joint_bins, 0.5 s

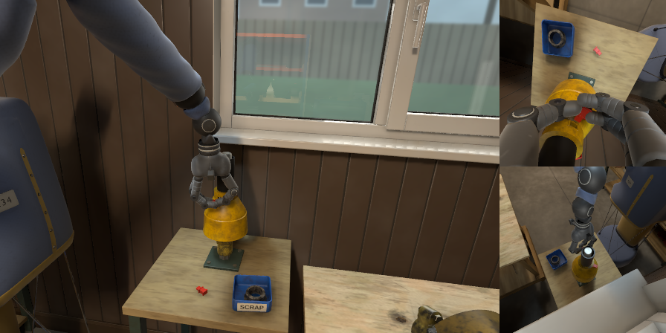R joints 134 7 -117 113 -46 27 12, 621 166 942, 6 14 -99, -99 -12 -8, 0, tips 0 -13 159, 15 1 157, -15 15 161. Torso joints 493. Base. Camera 768 -661 1340, -5 95 -31, 100 7 4

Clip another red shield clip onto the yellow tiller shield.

127 125 129 125 128 129 128 0 128 128 128 128 128 128 128 128 128 128 128 128 128
